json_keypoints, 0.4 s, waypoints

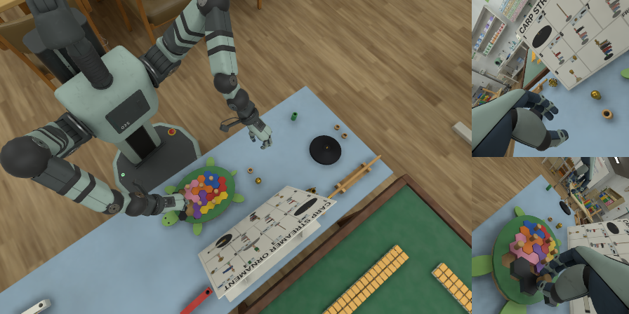R 441 -99 806, 0 -1 -100, 52 85 -1, 6, tips 13 30 104, 20 48 105, 6 49 105, -8 36 49. L 505 247 874, 1 0 -100, -98 -18 -1, 26, tips 13 -20 105, 20 -59 105, 6 -59 105, -8 -33 55. Base. Camera 732 -116 1797, -25 27 -93, 73 68 0
{"right": {"points": [440.8, -97.3, 925.8, 433.8, -110.0, 806.0, 447.6, -87.4, 805.7], "thumb": [13.2, 29.5, 103.9], "index": [19.7, 47.7, 104.8], "middle": [5.5, 49.5, 105.0], "ring": [-8.1, 35.6, 48.6]}, "left": {"points": [504.6, 246.4, 994.3, 482.5, 242.6, 874.1, 528.2, 250.7, 874.4], "thumb": [12.7, -19.7, 104.9], "index": [20.3, -58.7, 105.3], "middle": [5.6, -58.6, 105.5], "ring": [-8.3, -33.4, 55.4]}, "base": [0.0, 0.0, 0.000]}

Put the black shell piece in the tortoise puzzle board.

{"right": {"points": [434.3, -68.2, 923.4, 428.9, -77.9, 803.5, 439.3, -60.8, 803.3], "thumb": [13.2, 36.5, 101.9], "index": [19.1, 45.2, 104.0], "middle": [5.4, 45.9, 103.4], "ring": [-8.1, 35.6, 47.6]}, "left": {"points": [504.6, 245.8, 994.4, 482.7, 242.0, 874.2, 528.1, 250.0, 874.6], "thumb": [12.8, -20.2, 104.9], "index": [20.3, -58.2, 105.2], "middle": [5.5, -58.4, 105.4], "ring": [-8.3, -33.5, 54.9]}, "base": [-0.3, -0.2, 0.000]}
